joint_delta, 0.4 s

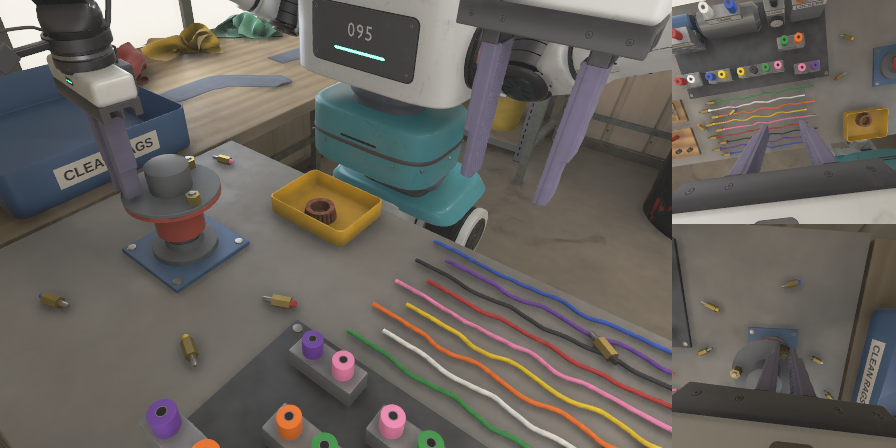R joints 116 20 -109 76 -64 89 55, 519 -112 982, -1 0 -100, -7 -100 1, 16. L joints 142 60 -108 98 120 -114 40, 379 339 1119, 0 0 -100, 0 -100 0, 56. Torso joints 291. Base. Camera 740 432 1326, -61 -49 -62, -63 77 2

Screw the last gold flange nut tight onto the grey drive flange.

R509494486500508488638484 L499501500499499500498500 B500500500
